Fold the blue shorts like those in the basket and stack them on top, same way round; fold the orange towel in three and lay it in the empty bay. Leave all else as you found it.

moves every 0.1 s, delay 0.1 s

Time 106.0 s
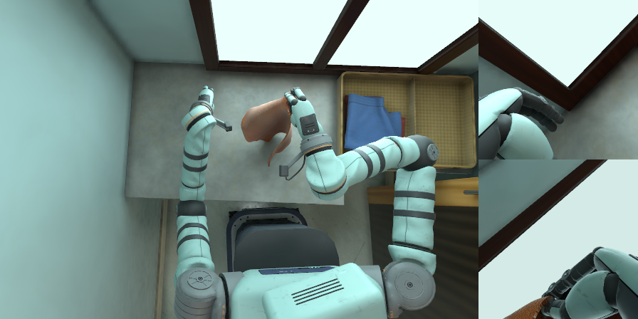C583 R532689308480567571482426564000t513532605i518540605m504538605e611709277 L481771325499600500500500400050t512492604i517429605m504429606e468766241

hold
hold
hold
L500497495502502499500
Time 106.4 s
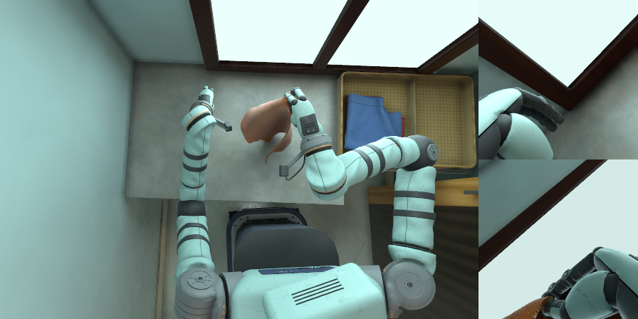C583 R532689308480567571482426564000t513532605i518540605m504538605e611709277 L481771325499600500500500400050t512492604i517429605m504429606e468766241

L499495490504505497500
L498492484505508495500
L498490480506511494500
L497490479507512494500
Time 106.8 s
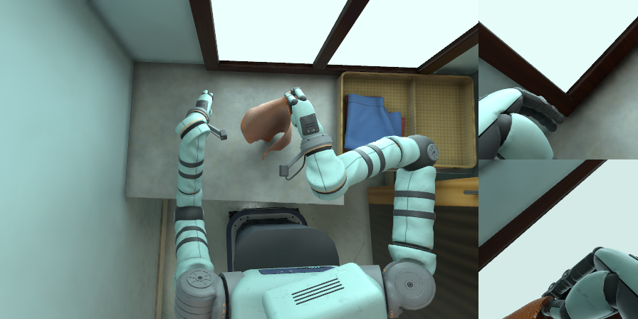C583 R532689308479567571482426564000t513532605i518540605m504538605e611709277 L480768318508599508486509401050t512492604i517429605m504429606e465770235

L497490479508512494500
L498491480508512493500
L497491480507511493500
L497491480507511494500
